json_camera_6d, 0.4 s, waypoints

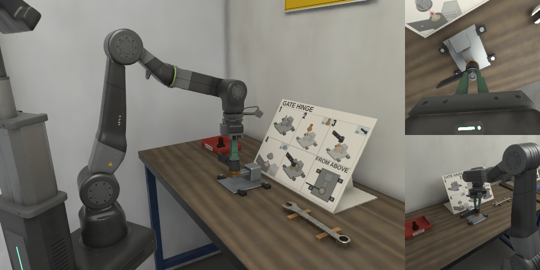R 110 69 1114, 5 96 29, 9 28 -95, 18. Base. Camera 507, -5 -96 -29
{"arm": {"position": [0.110, 0.069, 1.114], "rotation": [0.995, -0.071, 0.076, 0.094, 0.282, -0.955], "gripper": 0.018}, "base": [0.000, 0.000, 0.000]}

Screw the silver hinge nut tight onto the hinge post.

{"arm": {"position": [0.110, 0.069, 1.115], "rotation": [0.726, 0.165, -0.668, -0.686, 0.240, -0.687], "gripper": 0.009}, "base": [0.000, 0.000, 0.000]}
